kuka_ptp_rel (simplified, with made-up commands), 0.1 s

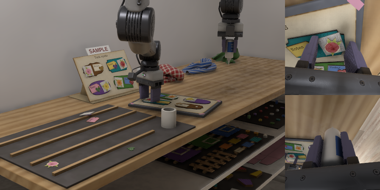R joints 17 71 -112 131 -5 -59 -13, 24 -320 184, 0 0 -100, -92 -39 0, 31. L joints 1 6 -64 78 3 -74 -41, 199 -25 28, 0 0 -100, 97 -24 0, 51. Torso joints 741. Base. Camera -656 1204 441, 57 -78 -26, -81 -59 0

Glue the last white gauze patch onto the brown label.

R: GRIP(28.0)
L: PTP_REL {A1 -0.08, A2 0.32, A3 0.05, A4 1.25, A5 0.06, A6 -0.93, A7 0.01}
